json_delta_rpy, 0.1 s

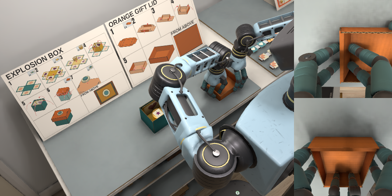R 412 -206 871, -1 21 -98, -100 -4 0, 91, tips 18 -52 131, 19 55 132, -19 53 132, -19 -53 131. L 407 -114 869, 0 -2 -100, 2 -100 2, 12, tips 19 16 132, 19 -12 132, -19 -13 132, -19 16 132. Base. Camera -110 489 1870, 53 -29 -80, -57 -82 -8

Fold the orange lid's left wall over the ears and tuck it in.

{"right": {"grip": 0.68}, "left": {"grip": 0.00, "thumb": {"thumb_x": 0.0, "thumb_y": -8.3, "thumb_z": -4.4}, "index": {"index_x": 0.0, "index_y": 11.5, "index_z": -7.4}, "middle": {"middle_x": 0.0, "middle_y": 11.6, "middle_z": -7.0}, "ring": {"ring_x": 0.0, "ring_y": -12.4, "ring_z": -7.5}}}
